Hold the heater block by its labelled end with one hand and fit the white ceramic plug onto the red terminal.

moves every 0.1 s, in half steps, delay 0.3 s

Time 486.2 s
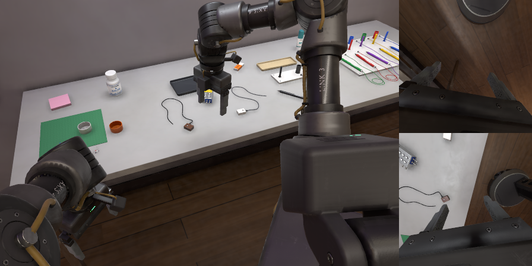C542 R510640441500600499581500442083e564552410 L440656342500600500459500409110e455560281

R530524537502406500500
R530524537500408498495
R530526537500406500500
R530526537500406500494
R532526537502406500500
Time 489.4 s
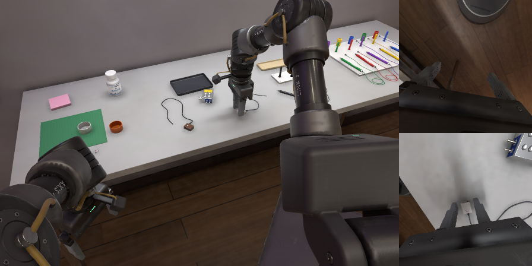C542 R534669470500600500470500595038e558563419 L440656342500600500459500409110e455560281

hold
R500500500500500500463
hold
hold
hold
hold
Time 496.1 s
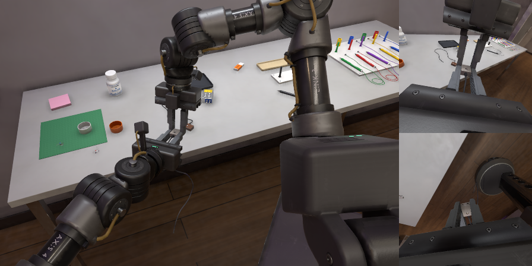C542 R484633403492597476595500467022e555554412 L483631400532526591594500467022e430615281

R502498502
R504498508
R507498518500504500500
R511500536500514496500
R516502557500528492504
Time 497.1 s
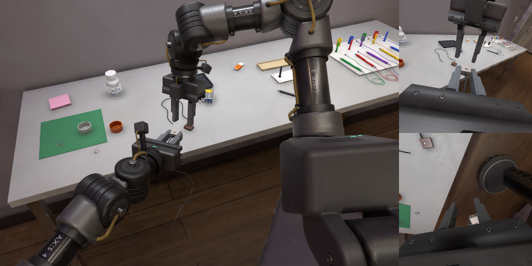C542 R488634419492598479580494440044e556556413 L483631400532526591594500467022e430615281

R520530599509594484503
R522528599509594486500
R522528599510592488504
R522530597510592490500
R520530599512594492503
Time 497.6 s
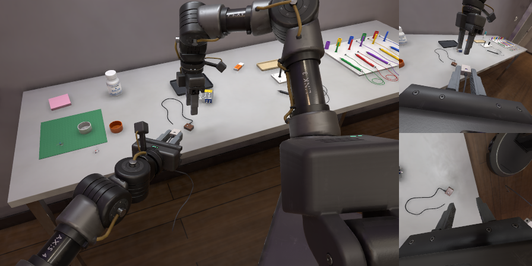C542 R494641444495599491511491401050e552562418 L483631400532526591594500467022e430615281

R520528599512594494500
R522528599512594496503
R522530599512594498500
R522530599514594503503e461540516
R518528595516590505500
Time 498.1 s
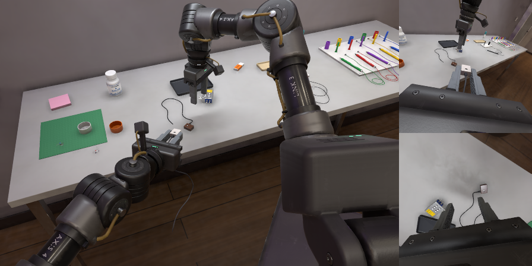C542 R499649468498600502435501424060e545570422 L483631400532526591594500467022e430615281

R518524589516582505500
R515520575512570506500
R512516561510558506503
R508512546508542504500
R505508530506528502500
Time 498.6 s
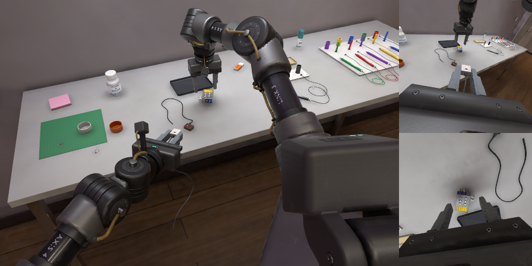C542 R504655490501599513402503483063e537580425 L483631400532526591594500467022e430615281

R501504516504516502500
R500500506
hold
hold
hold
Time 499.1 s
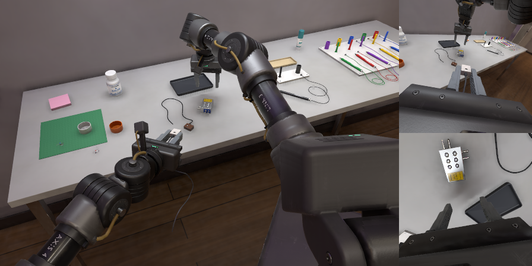C542 R506657498502599517401500512066e528589427 L483631400532526591594500467022e430615281

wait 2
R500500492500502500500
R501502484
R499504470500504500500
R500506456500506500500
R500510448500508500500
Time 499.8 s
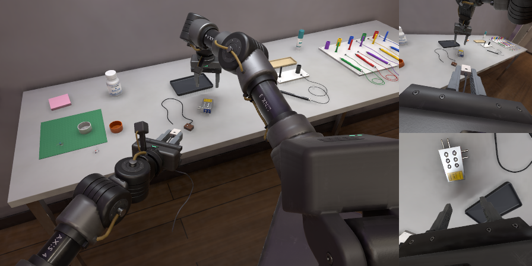C542 R506658498502599517401500512066e530588427 L483631400532526591594500467022e430615281

R500516446500508500495
R498526456500506500500
R499534472500504500490
R500538488
R500536498
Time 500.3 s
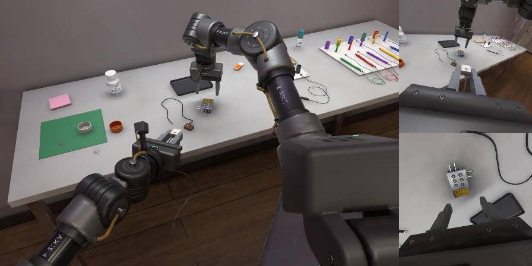C542 R506661486503598517402500518065e544584429 L483631400532526591594500467022e430615281

R502526502
R502516502
R500506502
R500502500
hold
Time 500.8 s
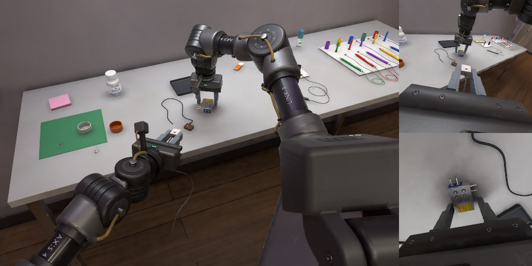C542 R506669484504598517402500519056e546587430 L483631400532526591594500467022e430615281

R500500500500502500460
R500498500500502500460
R500498500500500500460
R500498498500500500460
hold
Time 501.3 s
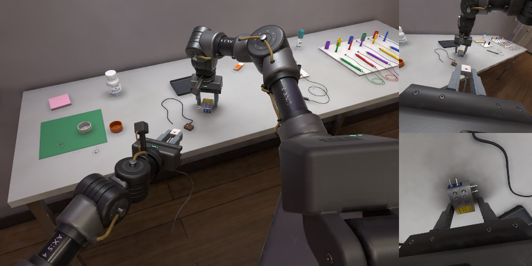C542 R506670485504599517402500520044e546588430 L483631400532526591594500467022e430615281

hold
R500498500
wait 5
R500496498
hold
hold
hold
R500490498
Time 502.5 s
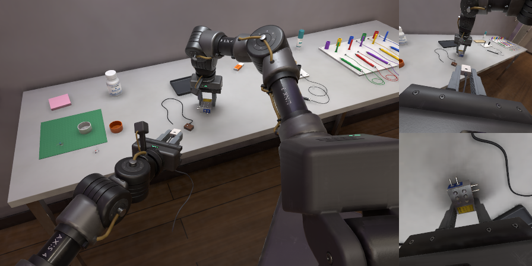C542 R506669484504599517402500520040e546588430 L483631400532526591594500467022e430615281

R500478496500498500500
R496458490500496500500
R493442480498490500500
R486436459494476502500e511450482
R476440439490460504500e517448481
R469450419486444503500e523448479
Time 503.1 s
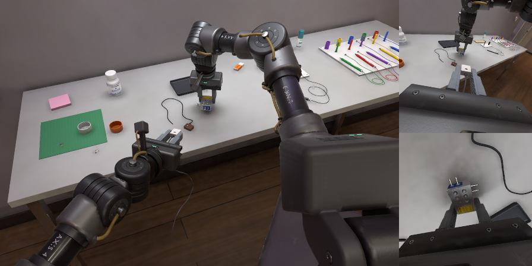C542 R505662483503599517401500517040e547584429 L483631400532526591594500467022e430615281

R462458404484432507500e527456481
R458464396484426509500
R456466392485422513500
R457466388487420515500
R456466390489422518500
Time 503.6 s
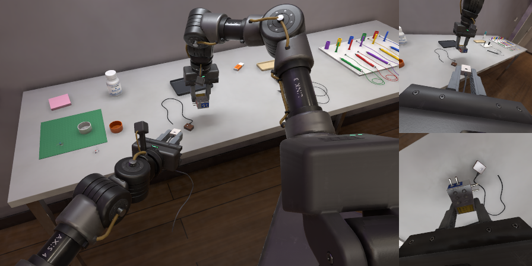C542 R497650463493600505405495468040e553572424 L483631400532526591594500467022e430615281

R456464390491424520500
R458466394493430522500
R460468400495442520500
R466472413497456516500
R471476427498474510500
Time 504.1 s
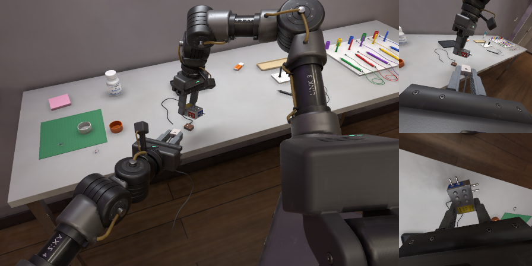C542 R486642435480597488447479418040e560568422 L483631400532526591594500467022e430615281

R478482443498488506500
R484486457
R491490470
R493494482500498500500
R496496490
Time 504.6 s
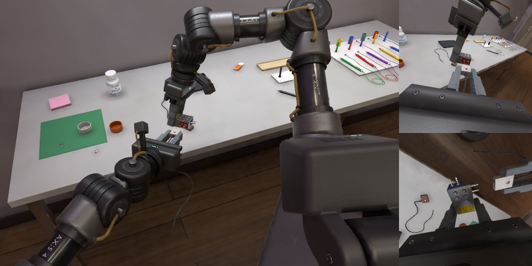C542 R480637418475595482468474409040e561566421 L483631400532526591594500467022e430615281

hold
hold
hold
hold
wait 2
L502498500500498500500
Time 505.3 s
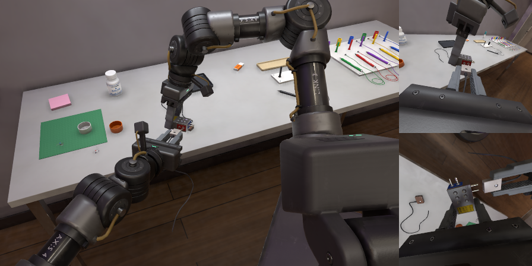C542 R479636416475595482468474409040e560565420 L483631400532526591594500467022e430615281

L502500502
L504500502498498502500
L504500504498498502500
L506500506
L506502510
L506502512
L505502514500498500500
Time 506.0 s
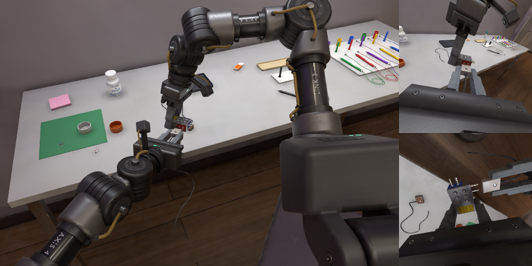C542 R479636416475595482468474409040e560565420 L484631401530527591595500468022e431614283

L505504514
L505504516
L507504518502500500500
L507504520
L507506520500498500500
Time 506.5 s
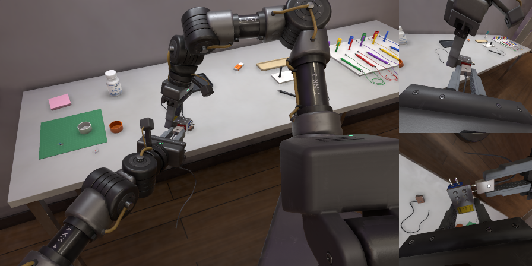C542 R479636416475595482469475408040e560565420 L485632404530527592595501469022e434614285

L507504518
L505504514
L504502512
L504502510
L502500504500500500500
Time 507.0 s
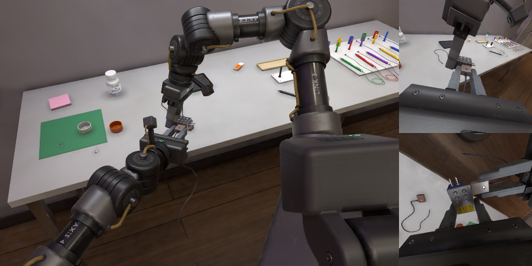C542 R479636417476595483470476408040e560565420 L486633406529527592595501469022e435615287

L500498498e500490500
L498496494
L496496492
L496496492500500500500
hold
L498498496
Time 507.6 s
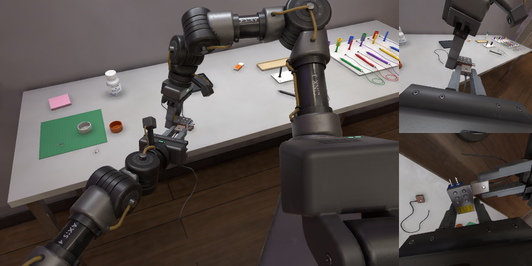C542 R479636416475595482469475408040e560565420 L486632405530527592595501469022e434613286

L498498496500500500500
hold
R500500502500500500500
hold
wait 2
L500498496500500500518
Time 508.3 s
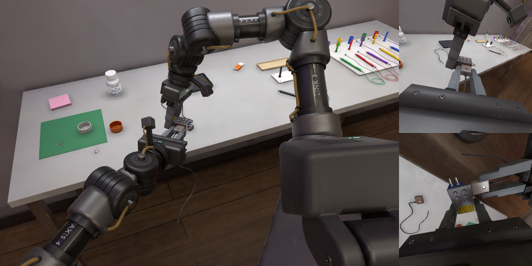C542 R479636416475595481468474409040e560566420 L485632405530527592595501469022e434613286

hold
hold
hold
hold
hold
R502494502 L498500496
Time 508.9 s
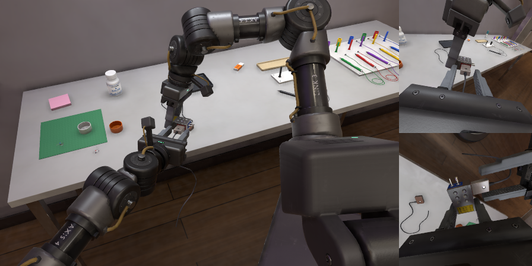C542 R479636416475595482468474409040e560566420 L485632404530527592595501469040e434613285

R506490508 L496498490
R511482522500498500500 L495494480500500500506
R518472539502492500500 L491490468
R528462553506478500500 L488488461500500500509
R539456564512458502500 L486486457
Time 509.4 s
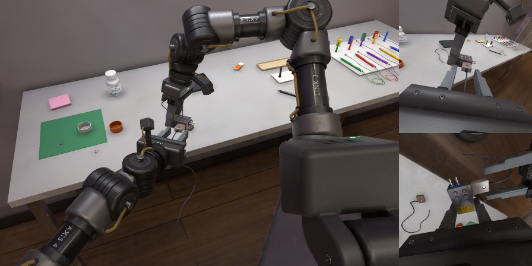C542 R480635418475595482469474409040e561565420 L485631402530527592595501469040e432613284

R549454568516438503500 L487488463
R557454570518420505500 L493490474
R563454571520408505500 L497494486
R565456571520404505500 L498498494
R563458571518406505500
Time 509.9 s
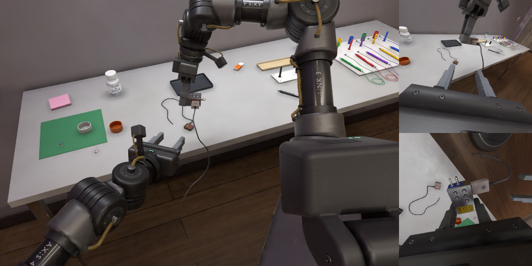C542 R490624434480596481510483402040e561557414 L482629394530527592595501469049e427611277

R559462568514406505500
R553474564512414502500e435484481
R546490560510426502500e438512509
R534510553506438502500e443532526
R524530549504448500500e457536524
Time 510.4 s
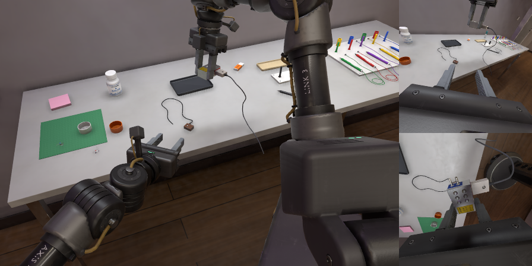C542 R505615451490598482579497439040e548547404 L481628393530527592595501469049e426611276

R514548543504460500500e475534527
R503564536502474500500e493540534
R495580532502484500500e502548540
R487594529502492500500
R481604525
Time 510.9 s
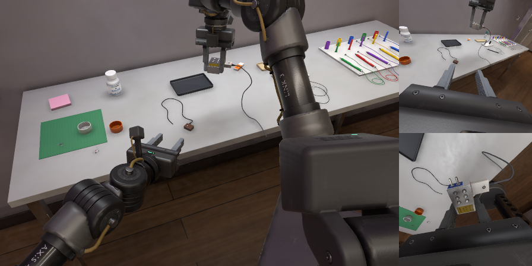C542 R511623463496598482597500476040e539555411 L481629393530527592595501469049e426611276

R479604523
R479602521
R481600521
R483590519
R487576515
